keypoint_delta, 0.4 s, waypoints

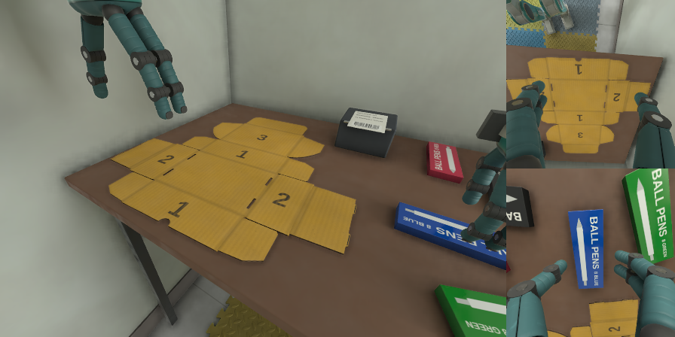R 301 212 206, 0 100 -1, -54 0 -84, 69, tips 0 -44 146, 12 43 146, -12 43 146. L -161 79 292, 0 100 -1, -87 0 50, 126, tips 0 75 145, 12 -74 147, -12 -74 147. Base. Head 13 34. Camera 1048, 0 56 83, 100 0 0

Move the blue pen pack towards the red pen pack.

R501533500502500504497501496t500500500i500500501m500500501 L500500500 B500500500
